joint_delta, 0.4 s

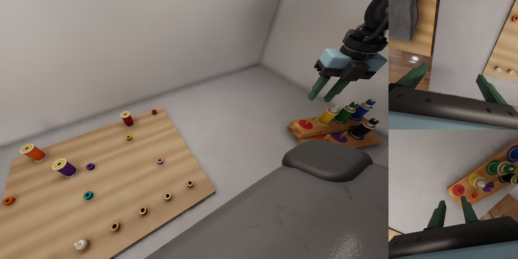R joints 106 104 -58 116 -80 103 -125, 325 -538 153, 0 -1 -100, -65 -76 0, 34. L joints 64 109 -20 115 -70 95 -163, 351 507 181, 0 0 -100, 0 -100 0, 110. Torso joints 324. Base. Head -30 50. Camera 207 -38 420, 56 -32 -77, -50 -87 0

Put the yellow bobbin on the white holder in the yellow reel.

R476359540566492516685500 L500500500499500500500500 B500500500 E500500
